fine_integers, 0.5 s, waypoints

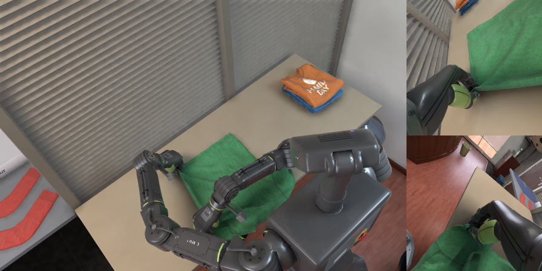R 314 203 14, 0 2 -100, 8 100 2, 0, tips 16 45 121, 22 58 125, 4 55 124, -13 54 122, -27 56 109. L 600 133 22, 1 0 -100, -18 98 0, 0, tips 17 -44 121, 21 -59 125, 4 -59 124, -13 -54 122, -28 -57 109. Base. Camera -174 439 1290, 52 -31 -79, -63 -77 -12
31446,20278,1450,-1289,-31360,-308,0,1622,4477,12092,2165,5761,12467,380,5540,12391,-1250,5363,12200,-2725,5560,10950,59952,13284,2212,-2906,31168,-15,0,1667,-4423,12150,2134,-5935,12512,435,-5891,12425,-1277,-5400,12180,-2778,-5672,10940,0,0,0

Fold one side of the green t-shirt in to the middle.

31263,19899,1985,-1295,-31387,-455,0,1882,6388,11184,2049,4327,11933,442,4936,12115,-1250,5348,12199,-2725,5460,10950,59901,13222,2778,-2896,31112,450,0,1825,-6337,11215,2037,-4468,11959,469,-5302,12200,-1278,-5392,12181,-2773,-5667,10941,-15,-9,0
